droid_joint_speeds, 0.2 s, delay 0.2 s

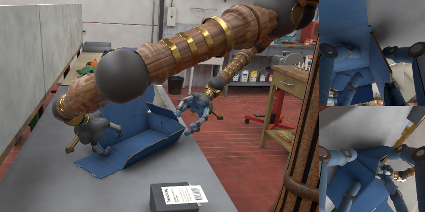R joints 65 72 -138 129 21 -7 34, 418 6 87, 17 87 -46, 28 40 87, 84, tips 0 -52 179, 53 0 179, 3 51 179, -51 2 179. L joints 65 74 -116 89 -51 50 31, 635 248 45, 2 -75 -66, 85 36 -39, 64, tips 0 42 178, 41 0 179, 0 -42 179, -41 1 179. Torso joints 381. Base. Camera -51 1076 558, 46 -83 -33, -86 -50 6

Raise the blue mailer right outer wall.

[0.11, -0.30, 0.17, 0.27, -0.08, -1.00, 0.12, 0.55, 0.000, -0.006, 0.000, 0.000, 0.000, 0.000, -0.003, 0.012, -0.001, -0.006, -0.001, 0.000, 0.16, -0.06, -0.01, 0.15, -0.09, -0.16, -0.17, 0.67, 0.000, 0.000, 0.000, 0.000, 0.000, 0.000, 0.000, 0.000, 0.000, -0.001, -0.005, -0.002, 0.000, 0.000, 0.000, 0.00]
